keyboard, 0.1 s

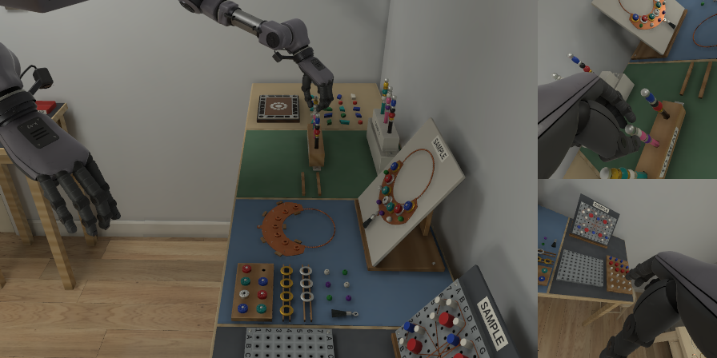R -275 404 551, 0 100 0, 87 0 -49, 96, tips 15 -12 123, 26 105 124, 5 106 125, -16 106 122, -40 102 103. L 132 620 1335, 0 100 0, -77 0 64, 19, tips 15 -29 124, 22 -63 126, 5 -63 125, -11 -40 66, -27 -38 59. Base. Camera 777, -1 55 83, 100 1 0

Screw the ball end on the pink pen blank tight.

L> x9 index 0 3 0 middle 0 1 0
